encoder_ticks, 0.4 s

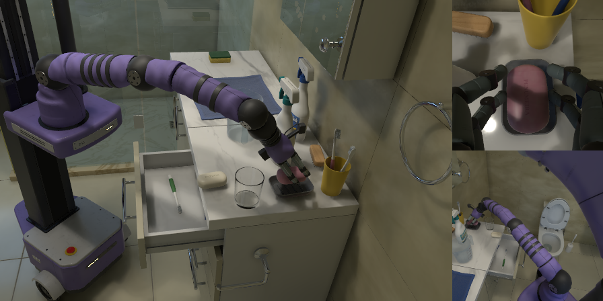R joints -6 69 -4 30 35 56 34, 851 173 211, 41 45 -79, 74 -67 0, 45, tips 18 -31 147, 18 31 147, -18 33 147, -18 -34 148. Torso joints 482. Camera 1142 -719 937, -41 69 -60, 83 55 6
1980,2832,1999,2390,2444,2688,2436,45,18,-31,147,18,31,147,-18,33,147,-18,-34,148,482

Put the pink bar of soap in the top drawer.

1985,2797,1996,2391,2437,2722,2451,46,18,-31,147,18,31,146,-18,19,143,-18,-20,143,482
